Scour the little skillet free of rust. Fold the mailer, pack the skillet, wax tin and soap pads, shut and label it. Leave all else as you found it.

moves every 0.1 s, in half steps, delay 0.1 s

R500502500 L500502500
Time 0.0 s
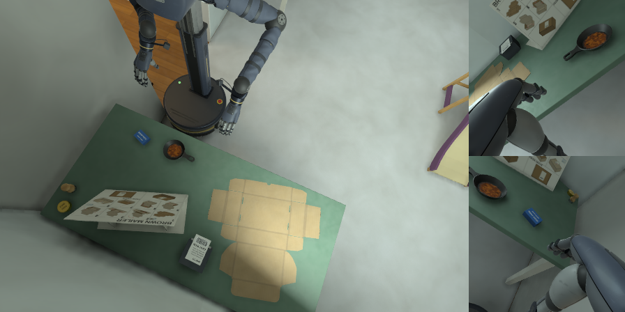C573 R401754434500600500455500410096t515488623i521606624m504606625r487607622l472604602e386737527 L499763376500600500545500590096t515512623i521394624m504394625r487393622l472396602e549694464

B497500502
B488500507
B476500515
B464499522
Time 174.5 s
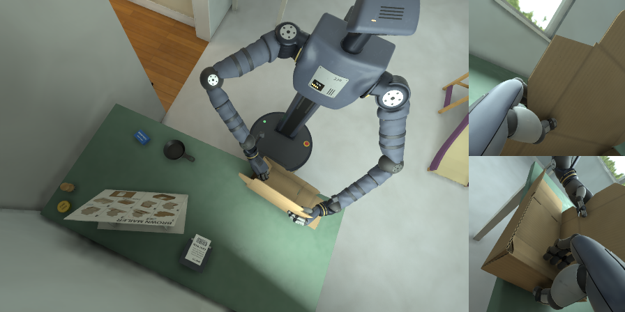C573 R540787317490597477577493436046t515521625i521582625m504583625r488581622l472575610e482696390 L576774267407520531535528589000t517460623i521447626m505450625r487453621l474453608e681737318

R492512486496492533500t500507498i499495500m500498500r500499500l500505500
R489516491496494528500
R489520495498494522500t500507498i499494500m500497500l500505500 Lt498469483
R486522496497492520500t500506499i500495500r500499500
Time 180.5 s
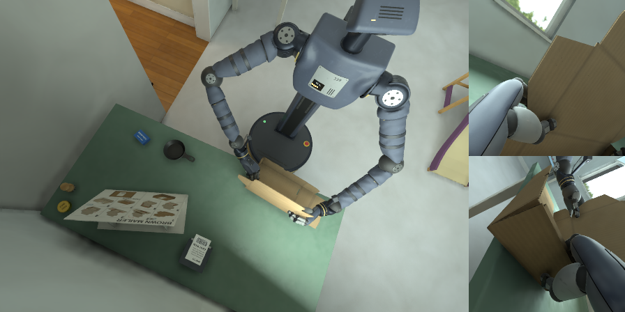C573 R531792312495586449583475450003t513544621i521561624m504563625r488566622l473569610e481711403 L576774267407520530535528589000t516460623i521447625m505451625r488453622l474453608e682737318

R504504493t505524488
Ri500491497l500494499
Rl500495499
R504504493496500500500t506523489i500492497m500492496
R506504494493502507500t505521491i500493498 L497516508497502501500
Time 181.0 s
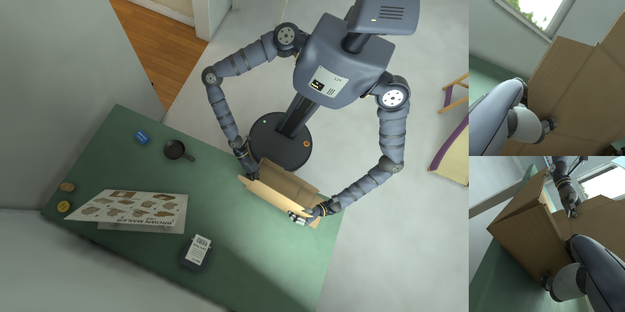C573 R531792312496585448582473450003t513544620i521561624m504563625r488566622l473571609e481713404 L576774267407520530535528589000t516460623i521447625m505451625r488453622l474453608e681737318

R508504495490502515500t505519492i500494498m500493497 L501516510494500501500
R510506495489502521500t504518492 L501516510497500501500t495470485m500514492r501504498
R510506495490504524500t504517492
R509506496490504524500t504517493i499495499
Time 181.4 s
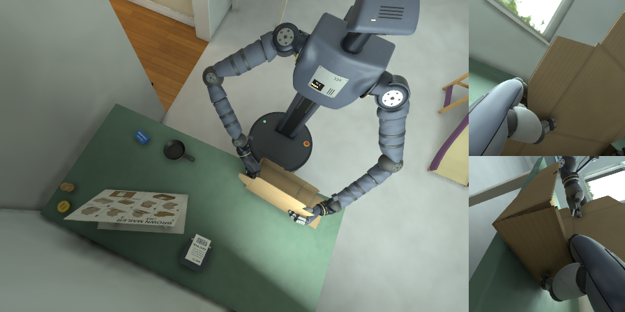C573 R531792312483581444585482450004t513543621i521561624m504563625r488565622l472568609e482717407 L577774268406519530535531588000t516460623i521447625m505450625r488453622l474453608e682737319

R508508495491502522500
R508508495490502524500
R509512496489502526500t503517493i500495498m500494497
R507516497491502522500t501517493
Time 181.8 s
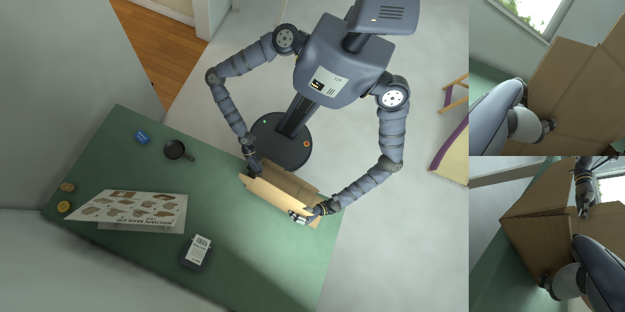C573 R531792311469574440586494449005t515542622i521561624m504562624r488563621l473566609e484722410 L577774268406519530535532588000t516460624i521447625m504451625r488453622l474453608e682737319

R507522497492502516500t503518492i500494498m500497499r500498499
R504530498t502517492 L495516504
R504534498i500495498
R503534499r500499500
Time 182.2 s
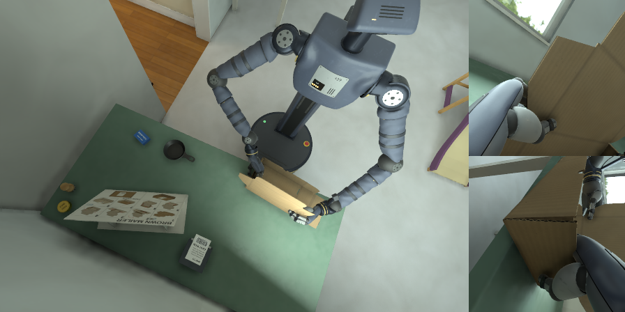C573 R531792311463571440585499447005t515541622i521561624m504562624r488562621l473566609e486725411 L577774268406519530535532588000t516460624i521447625m504451625r488453622l474453608e681737319

R501534498t503517493m501498499 L493516503
hold
Rt504518492r500498500
R501530498
R499520497495498504500e506512506 L494510501501500498500
R499510494496496502500t504519492r500497499 L500506500500498500500
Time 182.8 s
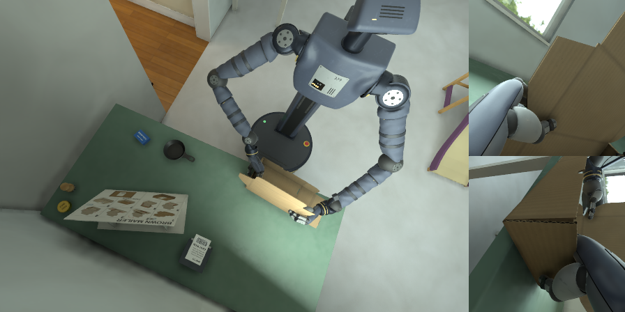C573 R532792311463572441585500447005t514541622i521560623m505561624r488562621l473566609e486725410 L577774268406519530535532588000t516460624i521447625m504451625r488453622l474453608e682737319

R497506482496490502500m500497499 L510504504500494500500
R495502471497482501500t504521491i499493498m500496499 L519502507501488498500m501512492r501503498
R493502458497472501500i499492498 L529502511502480501500
R494504449496466500500t503520491m500495498 L534504517502476501500
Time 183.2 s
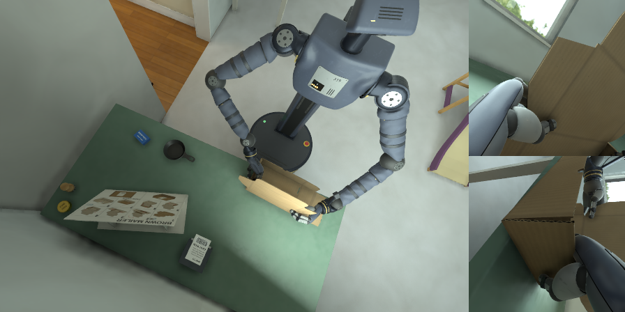C573 R531792309467573440588500453005t515542622i521561624m504562624r488562621l473566609e484720406 L580773269405520525530532590000t515461624i521448625m504451625r488454621l474453608e686738322

R495504447496464500500t503518492 L535506519500476500500t497469484m502510494r500502499
R497502448497464501500t503517493i500493498 L533506523500474500500
R498502447497464501500t502516494i500494498m500496499r500497499 L529506525502474501500
R501504446498464499500t502515494 L528506527502474501500m503508496e516530581
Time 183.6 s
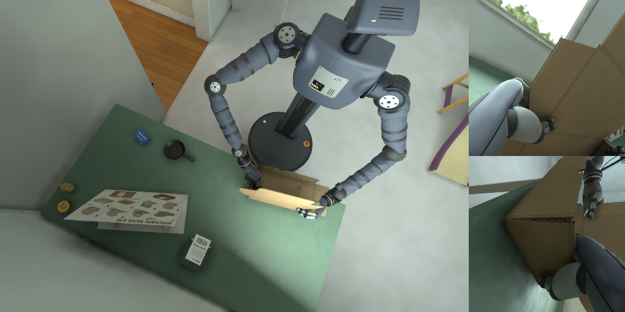C573 R530792298484572432597500476005t515542622i521561624m504562624r487562621l473566609e485708390 L587773272402519507513532594000t515461624i521448625m502451624r488454621l474453608e693743336

R505504447498464499500t502514494i500495498 L527506529500474500500e507532587
R506502452497468501500t502513494r500498499 L524506526500478500500m502509495e497532588
R504502472497480501500t501512495i500496499m500497499 L514506516500486500500m501513492
hold
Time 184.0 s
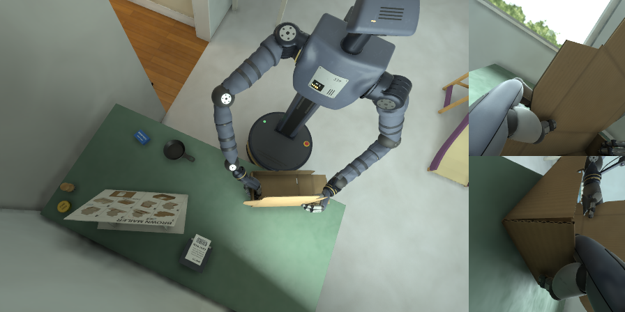C573 R532792287502572430600500502005t515542622i521561624m504562625r487562621l473566609e495703374 L594773277403520489496532595000t515461624i521448625m505451625r488454621l474453608e695750354

Rt501513495m500496498 Lm502510494
R500504500t500507498i499498499m500497499r501499500l500501501 Lm502509495
hold
Rm500498499
Rl500499500 L499504502
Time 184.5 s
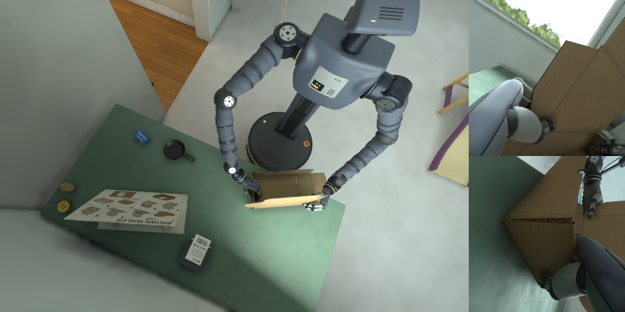C573 R532792286503572430600500505006t514541623i520562624m504562625r488563622l473566610e496703373 L594773277403519487493531595000t515461624i521448625m502452625r488454621l474453608e695751357

hold
Rm500497499
Rl500499500
Lr500501500
Lt499471485i498521489
Rt500503499i500499500m500499500r500499500 Lt498485494i499511496m501504498r500501500
Rt500499500i500501500m500501500r500501500l500501500 Lt500501500i499500500m500499500r500500499
Rt500498500i500502500m500502500r500502500l500502500 Lt500501500i500498500m500498500r500498500l500498500
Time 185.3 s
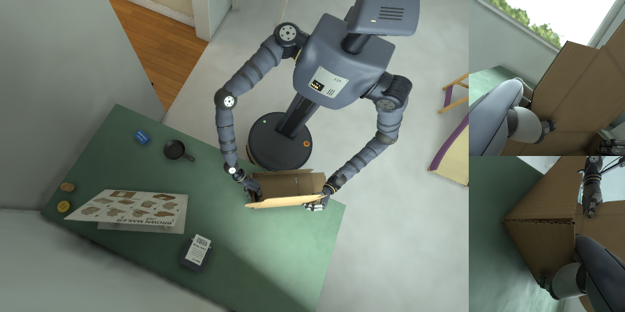C573 R532792286504572430600500505007t514541623i520562624m504563625r488563622l473565609e496703373 L594773277403519487493531595000t515462624i521448625m502451625r488454621l474453608e695751357

Rt500497500i500503500m500503500r500503500l500504500 Lt500502500i500497500m500497500r500496500l500497500
R498502499500500500500t500497500i500504500m500504500r500504500l500505500 Lt499503500i500496500m499496500r500495500l499495500
Rt500487501i500510501m500509500r500508500l500509500 Lt499508500i500491500m499488500r500490500l499485501
Rt500481501i500514501m500511500r500511500l500511500 Lt500512500i500487499m500488500r499483501l500486501
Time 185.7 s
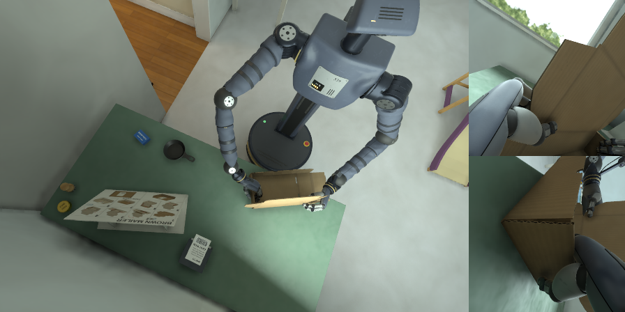C573 R532792286504572431600500505014t514537623i520566624m504566625r488567622l473570609e496703373 L594774277403520487494532595004t515465624i520443626m501447625r488450621l473449608e695751357

R500504500i500510501m500508500l500508500 Lt500508500i501490500m501490500r499486501l500486501
Rt501490500i500503500 Li500495500m501493500r500492500l500492500
Lm502496500r501495500l499494500
Rt501498500l499500500
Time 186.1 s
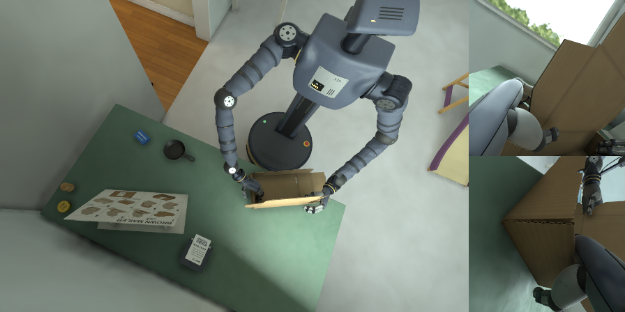C573 R532792286504572430600500505042t515519624i520577625m504576625r488577622l473579609e496703373 L594774277403519487494532595025t515474624i521432625m502434625r487435622l473432609e695751357

hold
Rt500499500
hold
R499480502507498500500
R495442508519496500500
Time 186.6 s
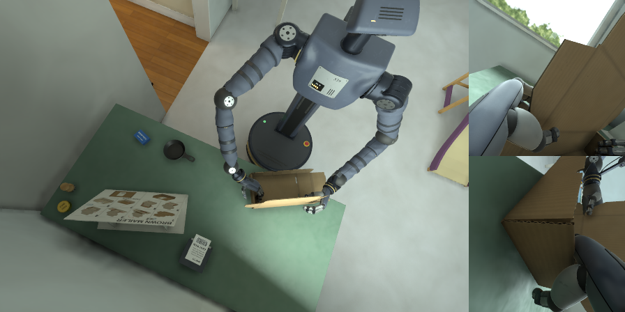C573 R532792286504572431600500505043t515518624i520576625m504576625r488577622l472579610e496703373 L594774277403519487493532595026t515474624i521432625m504433625r488432622l472430609e695751357

R494418513525496501500e490404486
R494416517529496502500e493410493
R496432518529504499500e496426500 L520500503
R497452520525512494500e493446507 L551498506
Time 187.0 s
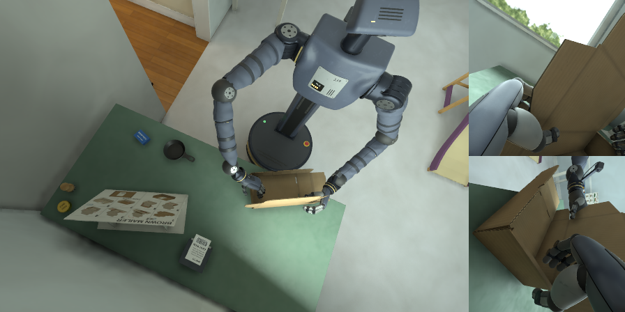C573 R530775289504584446600500507043t515518624i520576625m504576625r488577622l472579610e494686371 L594774277403519487493532595026t515474624i521432625m504433625r488432622l472430609e695751357

R503472521521520492500e489464514 L571496507
R507488523519526488500e484484518 L576496507
R507494523517528487500e483490520 L575496509
R505496522517530487500e486484519 L573496508
